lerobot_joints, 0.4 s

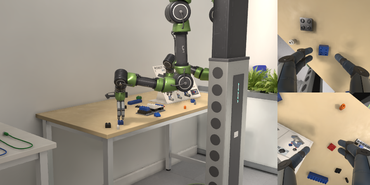R joints -21 -8 118 -39 -96 -113, 422 -162 882, 0 0 -100, -58 82 0, 74, tips 0 -46 145, 12 45 146, -12 45 146. L joints 52 -11 112 41 -100 96, 326 416 834, 0 0 -100, 77 -64 0, 58, tips 0 38 146, 12 -37 147, -12 -37 147. Torso joints 661. Base. Camera -1076 1775 1310, 67 -72 -17, -73 -68 0
{"right_j1.pos": -21.2, "right_j2.pos": -7.8, "right_j3.pos": 117.5, "right_j4.pos": -38.8, "right_j5.pos": -96.4, "right_j6.pos": -113.2, "right_grip.pos": 58, "right_thumb_x.pos": 0.0, "right_thumb_y.pos": -45.7, "right_thumb_z.pos": 145.2, "right_index_x.pos": 11.5, "right_index_y.pos": 45.0, "right_index_z.pos": 146.4, "right_middle_x.pos": -11.5, "right_middle_y.pos": 44.9, "right_middle_z.pos": 146.3, "left_j1.pos": 51.7, "left_j2.pos": -11.3, "left_j3.pos": 112.5, "left_j4.pos": 40.8, "left_j5.pos": -99.5, "left_j6.pos": 96.0, "left_grip.pos": 46, "left_thumb_x.pos": 0.0, "left_thumb_y.pos": 38.2, "left_thumb_z.pos": 145.7, "left_index_x.pos": 11.5, "left_index_y.pos": -36.8, "left_index_z.pos": 146.8, "left_middle_x.pos": -11.5, "left_middle_y.pos": -36.8, "left_middle_z.pos": 146.8, "t1.pos": 661.1, "forward.pos": 0.0, "left.pos": 0.0, "turn_left.pos": 0.0}

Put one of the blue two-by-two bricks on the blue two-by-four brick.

{"right_j1.pos": -21.2, "right_j2.pos": -7.8, "right_j3.pos": 117.5, "right_j4.pos": -38.8, "right_j5.pos": -96.3, "right_j6.pos": -113.2, "right_grip.pos": 58, "right_thumb_x.pos": 0.0, "right_thumb_y.pos": -46.1, "right_thumb_z.pos": 145.2, "right_index_x.pos": 11.5, "right_index_y.pos": 45.4, "right_index_z.pos": 146.3, "right_middle_x.pos": -11.5, "right_middle_y.pos": 45.4, "right_middle_z.pos": 146.3, "left_j1.pos": 51.7, "left_j2.pos": -11.8, "left_j3.pos": 108.1, "left_j4.pos": 40.3, "left_j5.pos": -95.4, "left_j6.pos": 93.0, "left_grip.pos": 35, "left_thumb_x.pos": 0.0, "left_thumb_y.pos": 30.6, "left_thumb_z.pos": 145.7, "left_index_x.pos": 11.5, "left_index_y.pos": -29.4, "left_index_z.pos": 146.9, "left_middle_x.pos": -11.5, "left_middle_y.pos": -29.3, "left_middle_z.pos": 146.8, "t1.pos": 661.1, "forward.pos": -0.1, "left.pos": 0.0, "turn_left.pos": 0.0}
